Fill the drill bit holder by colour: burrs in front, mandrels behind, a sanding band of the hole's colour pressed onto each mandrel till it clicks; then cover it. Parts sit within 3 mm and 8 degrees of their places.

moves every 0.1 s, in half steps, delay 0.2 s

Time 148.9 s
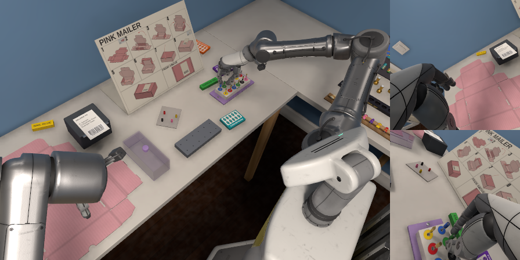C551 R543730501494600501401493509003t516537634i517566636m507546574r489545567e646653461 L441661333500600500583500444104t509510633i525388635m506387635r489387631e458642238

R442468454499512498500m500500503
R424496442499514498500
R415514433499514498500i500499500
R415518433499514498500m500501501e436534537
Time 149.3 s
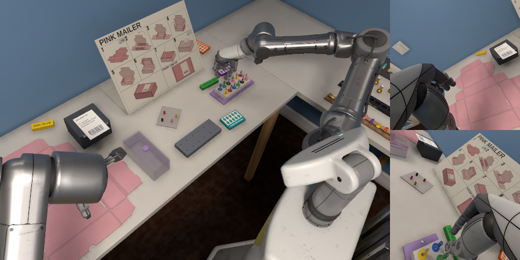C551 R535721494495600501401495515006t516535635i517567636m507546579r489544571e642655464 L441661333500600500583500444104t509510633i525388635m506387635r489387631e458642238

R415518433499516498500
R415516433500516500500
R415518433500516500500
R415518433499514498500
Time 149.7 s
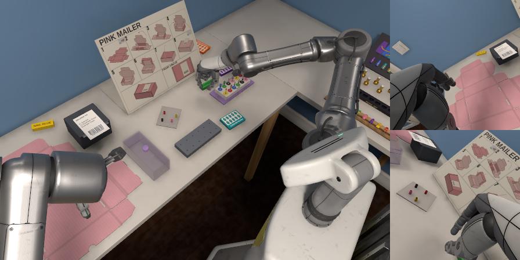C551 R517725481497600501403497525006t516535635i517566636m507547580r489544571e629662471 L441662333500600500583500444104t509510633i525388635m506387635r489387631e458642238

R416518435499514498500
R418518434499514498500
R421516437499514498500
R426514441500514500500e394532503
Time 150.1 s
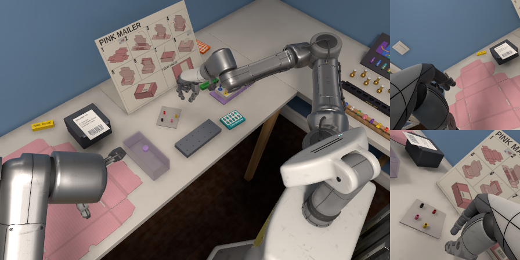C551 R500729468499600500406499535006t516535635i517566636m507547580r489544571e609672477 L440662333500600500583500444104t509510633i525388635m506387635r489387631e458642238

R439512451502512499500e413526502
R455508463502508499500
R478502479
hold
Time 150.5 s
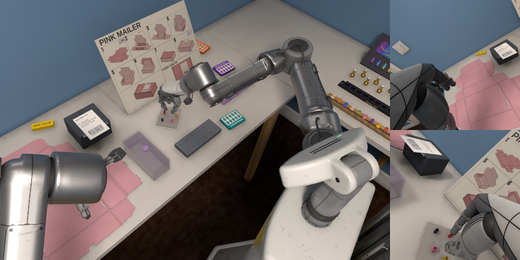C551 R485732457500600500410500544006t516535635i517566636m507547580r489544571e591678477 L440662333500600500583500444104t509510633i525388635m506387635r489387631e458642237

R502498499
hold
hold
hold
hold
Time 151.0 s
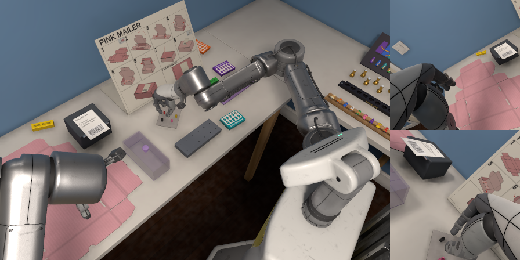C551 R483732456500600501410500544006t516535635i517566636m507547580r489544571e590679477 L440662333500600500583500444104t509510633i525388635m506387635r489387631e458642237

R503500501
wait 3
R496512495
R488526492
R490530491
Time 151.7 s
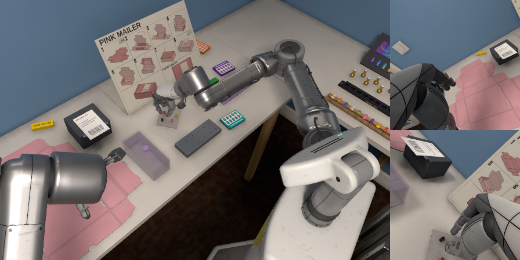C551 R483733456500600501410500544006t516535635i517566636m507547580r489544571e590679477 L440662333500600500583500444104t509510633i525388635m506387635r489387631e458642237

R496524495
R502516499
R502510499
R502504499
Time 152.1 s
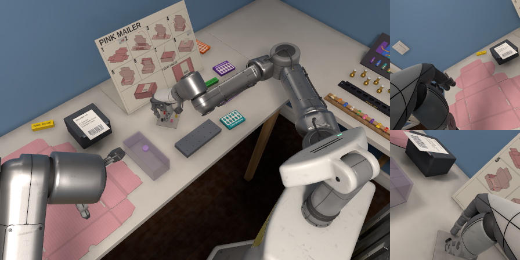C551 R481739455500600500410500544006t516535635i517566636m507547580r489544571e588683477 L440662333500600500583500444104t509510633i525388635m506387635r489387631e458642237

hold
hold
Rt501505500i500496500
Rt501506500i500494500
Rt501506500i501494500
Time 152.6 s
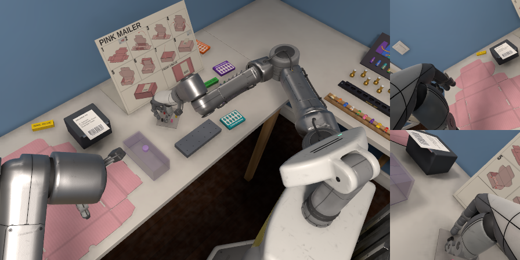C551 R481740455500600501410500544006t516535635i517566636m507547580r489544571e588684477 L440662333500600500583500444104t509510633i525388635m506387635r489387631e458642237

Rt501506500i501494500
Rt500503499i500497499
Rt500504498i500496498m500500498r500500498
Rm500500497r500500497
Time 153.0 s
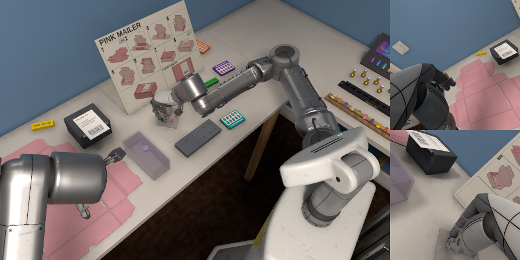C551 R481740455500600501410500544000t517540635i517561637m507547580r489544571e588683477 L440662333500600500583500444104t509510633i525388635m506387635r489387631e458642237

Rm500500497
Rm500500498r500500498
hold
hold
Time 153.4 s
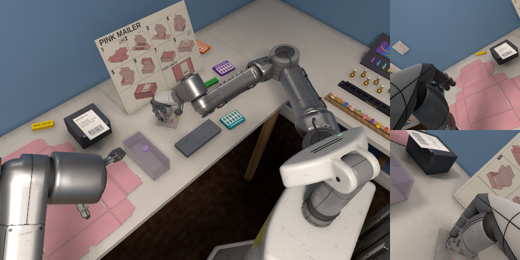C551 R481740455500600501410500544000t517540634i517561636m507547577r489544568e588684477 L440662333500600500583500444104t509510633i525388635m506387635r489387631e458642237

R502482499t500507498i501493498m500500498r500501499
R506464504498500501500t501509497i502491497m500500497r500500497
R523446518493496503500t501509497m500500497r500500497
R542444536487492506500t501509497m500500497r500501497
R567456556484490507500t501509497m500500497r500501497e597450501
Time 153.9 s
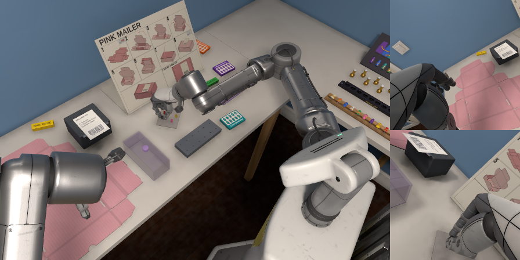C551 R483734456499600499410500544000t517541634i518560636m507548574r489544565e591680477 L440662333500600500583500444104t509510633i525388635m506387635r489387631e458642237

R582472571481488506500t501509497m500500497r500501497
R590482578479488507500
R590484578479488507500t501508498m500500497r500501498
R590484578482488508500
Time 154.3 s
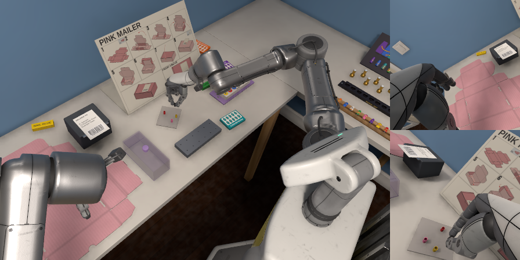C551 R495727466496599488407500537000t517541634i518560636m507548571r489545562e607672477 L441661333500600500583500444104t509510633i525388635m506387635r489387631e458642237

R590482578482488508500
R590484578481488506500t501509497m500501498r500501499
R587484577481488506500
R586484575481488506500
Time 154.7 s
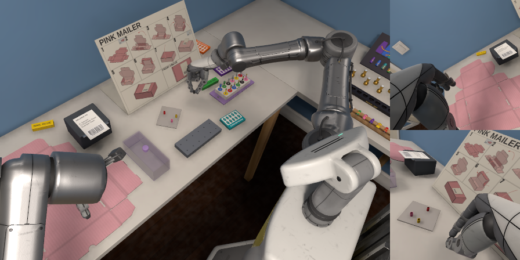C551 R516724484491596472404499528000t517540634i518560636m507548568r489546561e630662471 L441661333500600500583500444104t509510633i525388635m506387635r489387631e458642237

R588484575481488506500
R588484575480486505500
R587486573481486506500
R580498565481488506500
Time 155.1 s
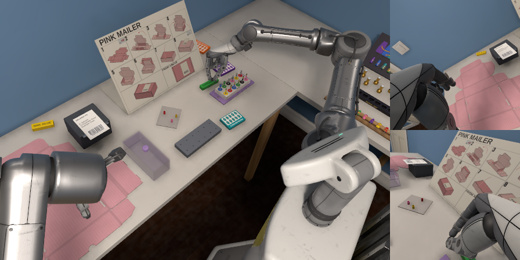C551 R533721500489591460402497521000t517541634i518560636m507549567r489547560e635661469 L441661333500600500583500444104t509510633i525388635m506387635r489387631e458642237

R569514557483488506500
R544530535486490502500e470530516
R520540515491492500500
R505528502496496500500
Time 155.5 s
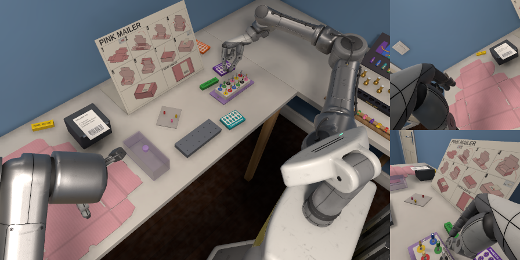C551 R547723511487585449401494514000t517541634i518560636m507549567r489547560e633666471 L441661333500600500583500444104t509510633i525388635m506387635r489387631e458642237

hold
hold
R500498496
hold
